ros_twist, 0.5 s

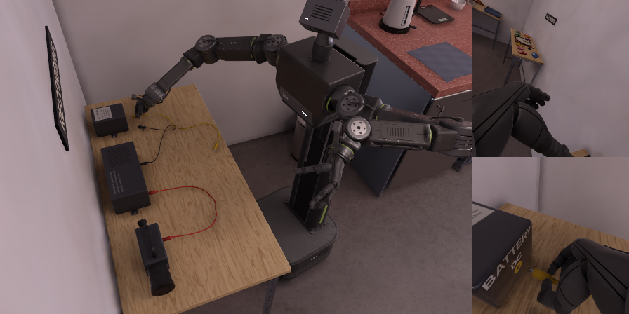R 584 -527 29, 49 5 -87, -22 -96 -17, 2, tips 15 27 91, 15 47 92, 6 38 54, -9 36 48, -18 35 43. L 436 400 425, 88 -29 -38, -25 -96 16, 81, tips 13 10 103, 18 -89 104, 3 -89 105, -11 -90 102, -24 -88 86. Base. Camera 922 798 1168, -38 -57 -73, -85 53 3

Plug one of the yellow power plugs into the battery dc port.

right_twist: {linear: {x: 0.023, y: -0.002, z: 0.001}, angular: {x: -0.01, y: 0.01, z: -0.01}}
right_gripper: {position: 0.000}
right_thumb: {thumb_x: 0.000, thumb_y: 0.000, thumb_z: 0.000}
right_index: {index_x: 0.000, index_y: 0.000, index_z: 0.000}
right_middle: {middle_x: 0.000, middle_y: 0.000, middle_z: 0.000}
right_ring: {ring_x: 0.000, ring_y: 0.000, ring_z: 0.000}
right_little: {little_x: 0.000, little_y: 0.000, little_z: 0.000}
left_twist: {linear: {x: 0.001, y: 0.000, z: 0.000}, angular: {x: 0.00, y: 0.00, z: 0.00}}
left_gripper: {position: 0.081}
left_thumb: {thumb_x: 0.000, thumb_y: 0.000, thumb_z: 0.000}
left_index: {index_x: 0.000, index_y: 0.000, index_z: 0.000}
left_middle: {middle_x: 0.000, middle_y: 0.000, middle_z: 0.000}
left_ring: {ring_x: 0.000, ring_y: 0.000, ring_z: 0.000}
left_little: {little_x: 0.000, little_y: 0.000, little_z: 0.000}
cmd_vel: {linear: {x: 0.000, y: 0.000}, angular: {z: 0.000}}
